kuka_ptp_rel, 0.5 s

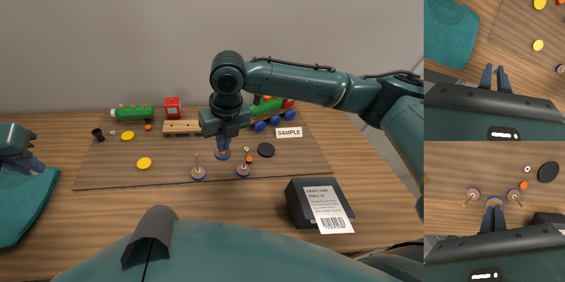R joints 74 37 -77 111 79 -97 65, 415 -123 140, 1 -1 -100, 11 -99 1, 5. L joints 78 71 -73 125 81 -90 53, 406 289 195, 21 0 -98, 0 -100 1, 13. Torso joints 404. Base. Head -14 49. Camera 105 -18 529, 64 -16 -75, -23 -97 0

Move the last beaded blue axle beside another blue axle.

R: PTP_REL {A1 -7.35, A2 -0.99, A3 -4.45, A4 -3.70, A5 -8.64, A6 7.18, A7 -1.75}
R: GRIP(0.3)
L: PTP_REL {A1 -0.05, A2 0.12, A3 0.00, A4 0.00, A5 0.01, A6 0.10, A7 -0.10}
L: GRIP(0.0)
